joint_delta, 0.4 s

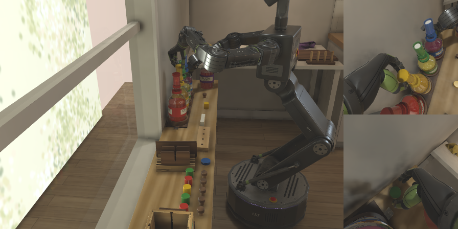R joints 80 9 -105 58 -131 69 -66, 656 -87 46, 13 14 -98, 70 -71 -1, 61, tips 14 9 125, 24 85 126, 7 85 125, -10 40 66, -21 39 59. L joints 99 65 -84 108 84 -68 27, 503 254 296, -1 -4 -100, -94 34 -1, 36, tips 15 -20 124, 24 -71 125, 6 -70 125, -10 -43 56, -22 -42 51. Torso joints 384. Base. Camera -291 1777 825, 44 -79 -44, -88 -47 -4

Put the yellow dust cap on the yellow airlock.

R500500500499500500499499t500500500i500500500r500500500l500500500 L496501499502496505501501t500502500i500499500m500499500r500500500l501501500 B500500500
